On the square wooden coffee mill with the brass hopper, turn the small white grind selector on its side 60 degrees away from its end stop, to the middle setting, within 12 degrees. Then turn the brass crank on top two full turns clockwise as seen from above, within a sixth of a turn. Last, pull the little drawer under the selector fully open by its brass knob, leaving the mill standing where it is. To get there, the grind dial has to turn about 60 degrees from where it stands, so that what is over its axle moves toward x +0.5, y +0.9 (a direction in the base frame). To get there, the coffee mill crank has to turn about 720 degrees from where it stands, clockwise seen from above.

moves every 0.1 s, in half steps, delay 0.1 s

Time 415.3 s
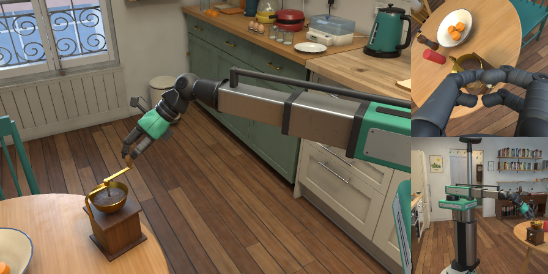C531 R449631444430568479507537593000t501503645i518511608m482511608r482489608e513589443

R534502429
R513502423t499498501
R495500420t499498501
R478500423
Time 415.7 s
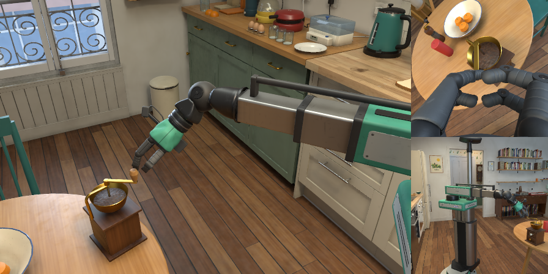C531 R457631428430568479508537593000t500503645i518511608m482511608r482489608e522589429

R462500430t499497502
R444500442t499495502
R433500455
R426500474t500496502
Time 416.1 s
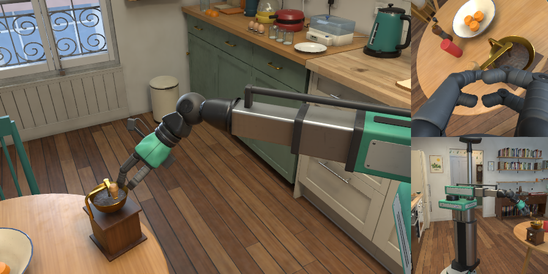C531 R449631413430568479508536593000t499502646i518511608m482511608r482489608e515589416

R420500491t500498501
R420500511t501496502
R423500528t501497501
R435500545t501496501
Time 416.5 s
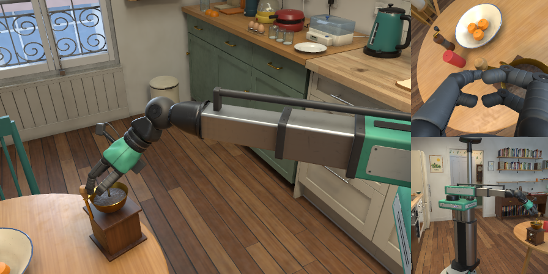C531 R432631411430568479507537593000t499499647i518511608m482511608r482489608e498589415

R446500557t501499500
R462500570t501502500
R477500577t501502500
R496500575t501503499
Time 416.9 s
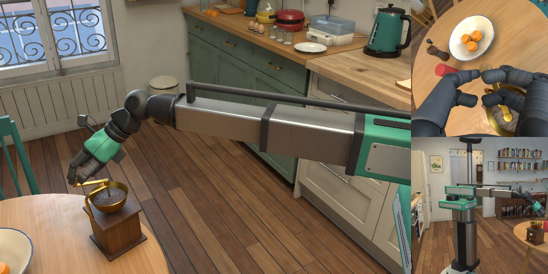C531 R420631423430568478507537593000t500495648i518511608m482511608r482489608e486589426

R511500569t501505498
R516500554
R516500536t500505498
R511500518t500505498
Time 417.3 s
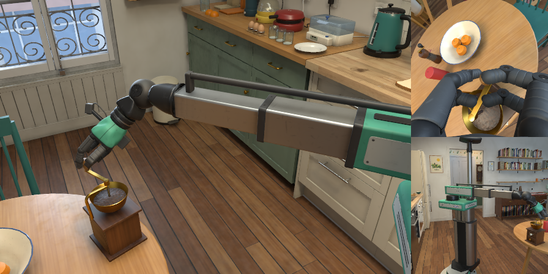C531 R421631437430568478507537593000t501497648i518511608m482511608r482489608e486589439

Rt500505498
Rt500505498
hold
R500498500t499504499
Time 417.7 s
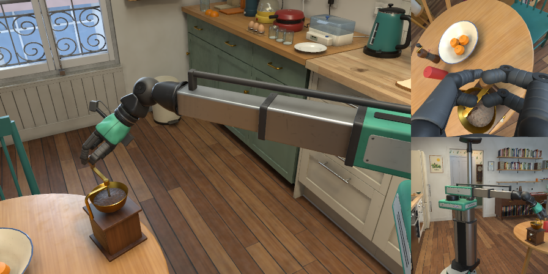C531 R422631440430568478507537593000t501500647i518511608m482511608r482489608e487589441

R500488498497500507500t499503499
R501472496495500517500
R505456497493498527500t500501499
R514448503494494531500t500498501
